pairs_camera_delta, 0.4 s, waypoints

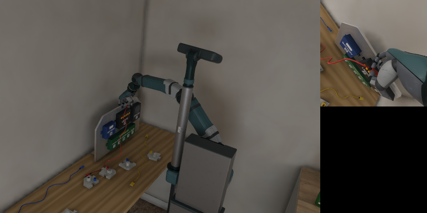R -217 8 1968, 15 85 51, -93 -5 35, 0, tips 18 35 106, 23 56 107, 6 45 62. Base. Camera 2020, 11 -90 -42

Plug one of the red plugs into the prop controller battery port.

position x=-1 y=+0 z=-2 rotation rx=+0.1 ry=+0.0 rz=-0.1 grip=-1 thumb thumb_x=+4 thumb_y=+11 thumb_z=-5 index index_x=-1 index_y=-10 index_z=-6 middle middle_x=+0 middle_y=+0 middle_z=+0 | base forward=+5 left=+0 turn_left=+0.0
